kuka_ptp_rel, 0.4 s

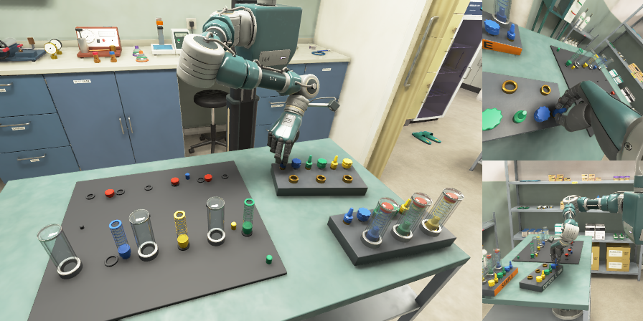R joints 86 37 -108 123 54 -108 144, 445 -137 68, 1 -5 -100, 55 -83 4, 7, tips 15 36 124, 24 58 125, 6 59 125, -10 40 66, -21 39 59. Torso joints 734. Base. Camera 952 -562 501, -72 39 -57, 45 89 4

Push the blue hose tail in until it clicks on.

PTP_REL {A1 -1.80, A2 -0.49, A3 -1.00, A4 -1.39, A5 -1.91, A6 1.02, A7 0.26}
GRIP(0.0)
SET_thumb({thumb_x 0.6, thumb_y 3.9, thumb_z -0.8})
SET_index({index_x -0.6, index_y -2.7, index_z -0.3})
SET_middle({middle_x 0.0, middle_y -2.3, middle_z 0.0})
SET_ring({ring_x 0.1, ring_y -0.2, ring_z -4.8})
SET_little({little_x 0.8, little_y 0.0, little_z -2.5})
